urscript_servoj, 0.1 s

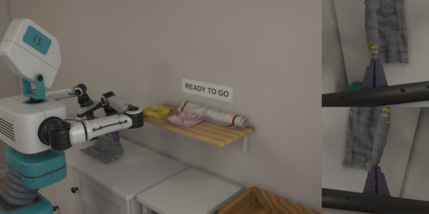R joints 92 17 -87 94 -99 83 -15, 499 10 152, 24 13 -96, 97 4 25, 3. L joints 79 52 -71 109 -101 88 -35, 500 206 151, 25 -13 -96, -97 -2 -25, 3. Torso joints 305. Base. Camera -529 -1360 839, 68 68 -29, 71 -71 -1
servoj([1.6131, 0.2951, -1.5261, 1.6447, -1.7354, 1.4402, -0.2635]) # right
rq_move(249) # right
servoj([1.3834, 0.8999, -1.2390, 1.9002, -1.7541, 1.5300, -0.6032]) # left
rq_move(250) # left
set_torso([0.305])
set_base([0.000, 0.000, 0.0000])

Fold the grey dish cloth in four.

servoj([1.6088, 0.2987, -1.5252, 1.6550, -1.7317, 1.4407, -0.2566]) # right
rq_move(245) # right
servoj([1.3826, 0.9007, -1.2372, 1.8970, -1.7364, 1.5385, -0.6047]) # left
rq_move(246) # left
set_base([0.000, 0.000, -0.0003])
